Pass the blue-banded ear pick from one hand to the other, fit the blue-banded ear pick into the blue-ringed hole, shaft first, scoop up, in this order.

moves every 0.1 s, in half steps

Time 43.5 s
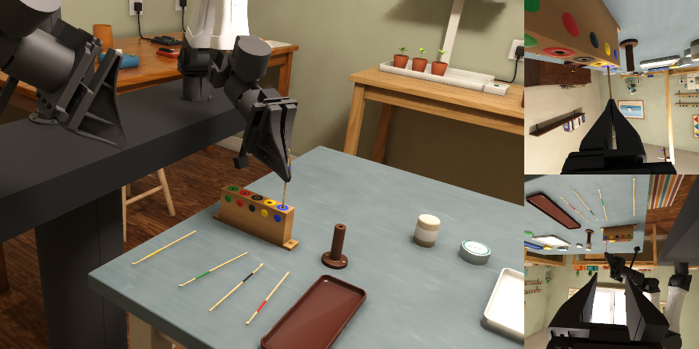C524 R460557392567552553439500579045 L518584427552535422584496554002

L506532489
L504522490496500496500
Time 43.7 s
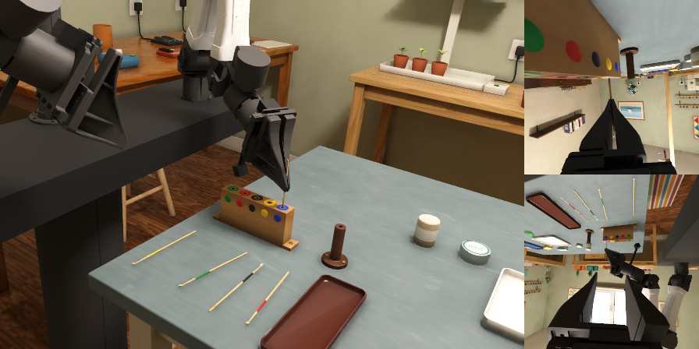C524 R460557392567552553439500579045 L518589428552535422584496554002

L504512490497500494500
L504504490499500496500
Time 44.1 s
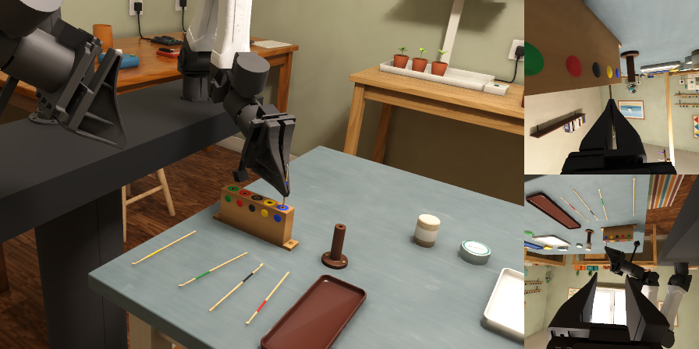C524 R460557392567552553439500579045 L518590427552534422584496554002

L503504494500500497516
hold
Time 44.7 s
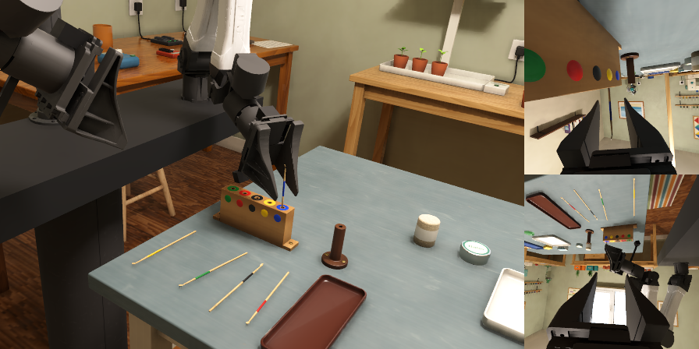C524 R460557392567552553439500579045 L518591427552535422584496554050

L480484528508498506500
L469468551513498507500
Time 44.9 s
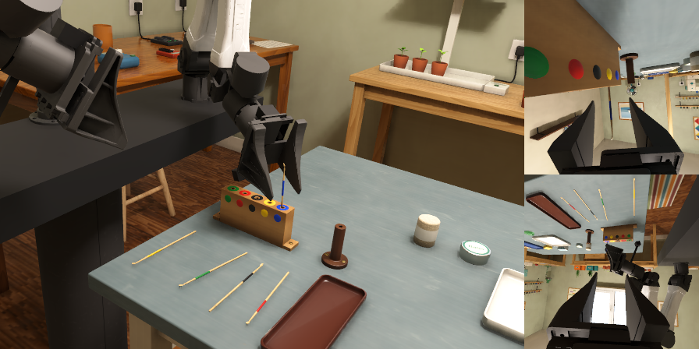C524 R461557392567552553439500579045 L518590428552536422584496554055

L460450568517498509500
L457438576517498509500
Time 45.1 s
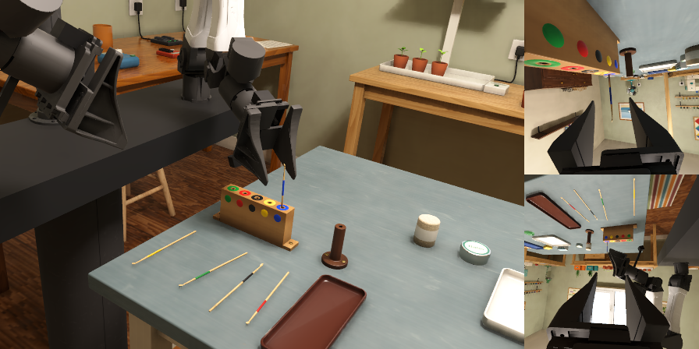C524 R460557392567552553439500579045 L516585431551537422584496554055

L457436582517498509500
L462442589518500507500
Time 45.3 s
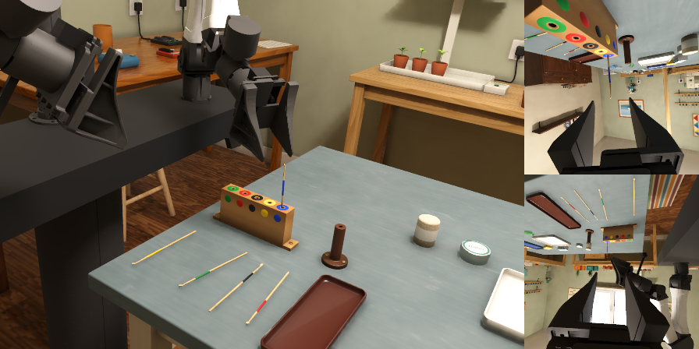C524 R460557392567552553439500579045 L513574436551535422584496554055

L470452592517502506500
L483464579511502503500
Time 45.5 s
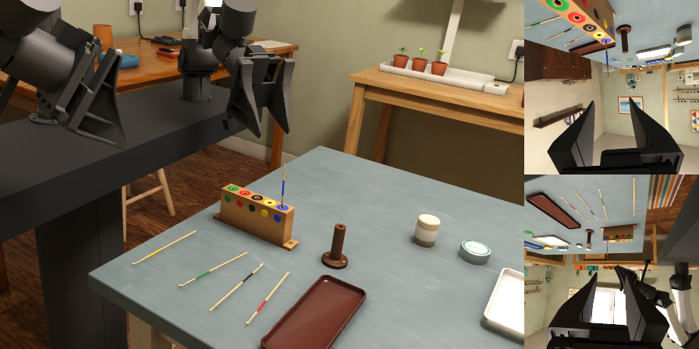C524 R460557392567552553439500579045 L511566440552533421584497554055

L494476559507502501500
L497500542
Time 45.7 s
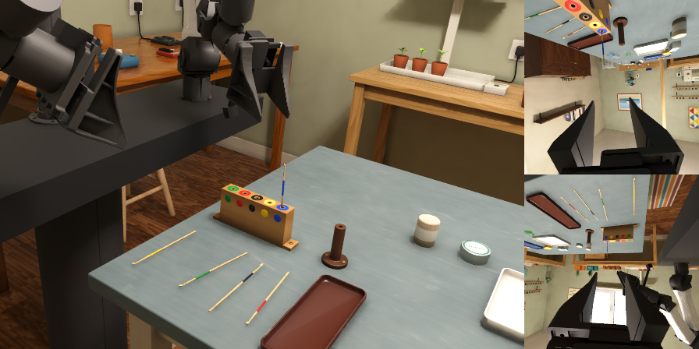C524 R460557392567552553439500579045 L512562444553531421584497554055

L496518527511502503500
L493524518
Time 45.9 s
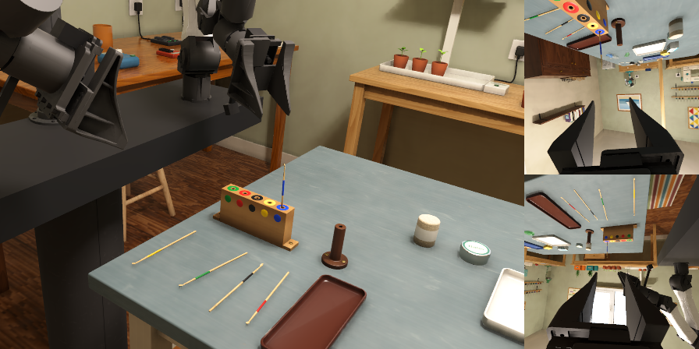C524 R461557392567552553439500579045 L512562445552532421584496554055

hold
hold
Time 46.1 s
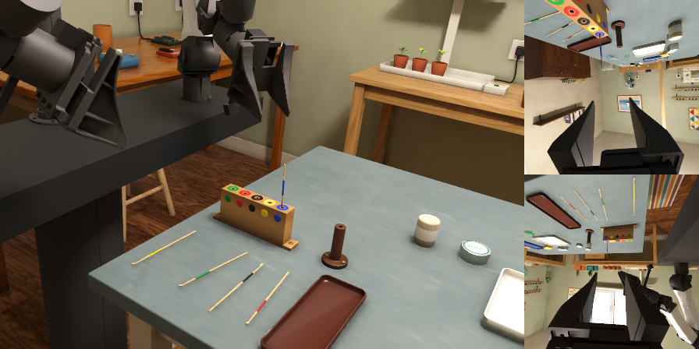C524 R461557392567552553439500579045 L512563445552533422584496554055

hold
L494516511506502503500
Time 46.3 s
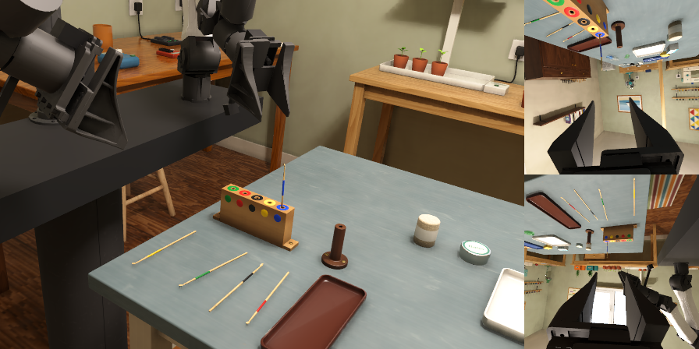C524 R461557392568552553439500579045 L512563445552533422584496554055

hold
hold
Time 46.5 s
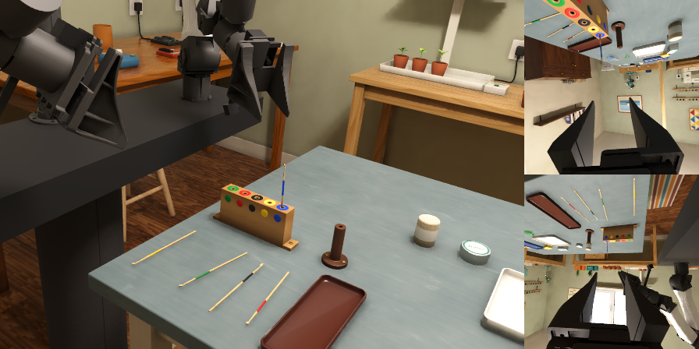C524 R461557392568552553439500579045 L512563445552534422584496554055

hold
hold
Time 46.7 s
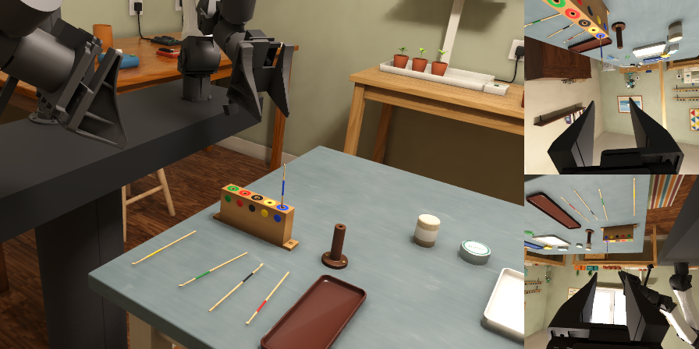C524 R461557392568552553439500579045 L512563445552534422584496554055

done
